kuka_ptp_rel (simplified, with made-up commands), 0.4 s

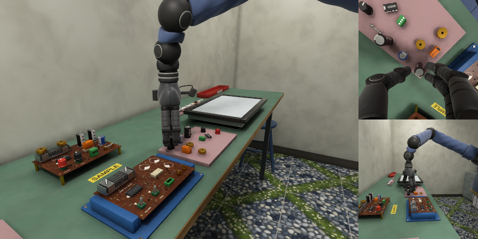R joints 118 13 -119 102 -64 21 38, 732 38 51, 1 -1 -100, -76 66 -1, 33, tips 0 -28 177, 15 27 179, -15 27 178. Torso joints 524. Camera 279 472 311, 65 -69 -31, -73 -69 -1

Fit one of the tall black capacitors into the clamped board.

GRIP(22.2)
SET_thumb({thumb_x 0.0, thumb_y 4.6, thumb_z 0.1})
SET_index({index_x 0.0, index_y -5.4, index_z 0.0})
SET_middle({middle_x 0.0, middle_y -5.9, middle_z 0.0})
